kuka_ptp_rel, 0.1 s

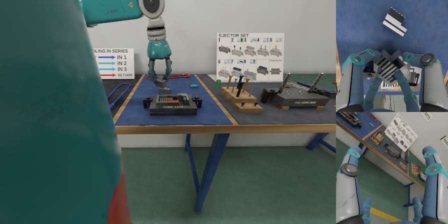R joints 19 43 36 131 -79 90 -98, 369 -310 329, 53 78 -33, 82 -58 -5, 126, tips 0 -73 123, 72 0 123, 0 72 123, -72 0 123. L joints 2 82 0 123 -105 91 52, 348 479 105, 16 9 -98, 93 33 18, 54, tips 0 32 123, 35 0 123, 0 -35 123, -13 0 123. Torso joints 464. Base. Head 58 32. Camera 124 76 229, 45 72 -53, 85 -53 0

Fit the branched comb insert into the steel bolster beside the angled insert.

R: PTP_REL {A1 -0.18, A2 -0.14, A3 0.04, A4 0.03, A5 -0.03, A6 0.01, A7 -0.17}
L: PTP_REL {A1 5.95, A2 -2.61, A3 -5.07, A4 -0.97, A5 0.68, A6 3.05, A7 10.79}
L: GRIP(38.9)
SET_torso({t1 1.0})
